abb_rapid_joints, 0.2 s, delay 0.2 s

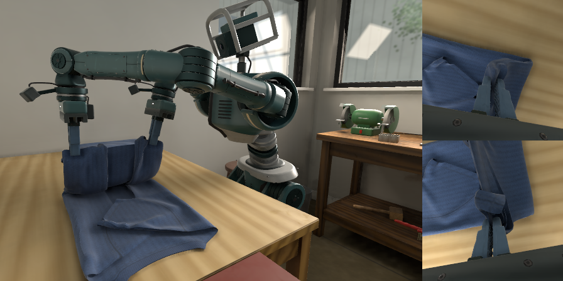R joints 118 -4 -102 91 -77 74 81, 398 120 964, 25 5 -97, 21 -98 0, 4. L joints 104 21 -101 58 -78 91 -132, 598 167 961, 3 1 -100, 21 -98 0, 8. Torso joints 307. Base. Camera 527 841 1101, -40 -90 -19, -92 40 1
T_ROB_R: MoveAbsJ [118.2,-4.3,-101.9,91.3,-76.7,73.9,81.1], vmax, fine, tool0;
T_ROB_R: g_MoveTo 3.7;
T_ROB_L: MoveAbsJ [104.3,21.5,-100.6,58.3,-77.6,91.3,-132.1], vmax, fine, tool0;
T_ROB_L: g_MoveTo 8.2;
Set_torso [306.7];
Set_base [0.0,0.0,0.0];

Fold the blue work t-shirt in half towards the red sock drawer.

T_ROB_R: MoveAbsJ [118.2,-4.2,-101.9,91.4,-76.7,73.9,81.0], vmax, fine, tool0;
T_ROB_R: g_MoveTo 1.6;
T_ROB_L: MoveAbsJ [104.3,21.4,-100.6,58.2,-77.6,91.4,-132.1], vmax, fine, tool0;
T_ROB_L: g_MoveTo 7.6;
Set_base [-2.9,13.9,0.0];
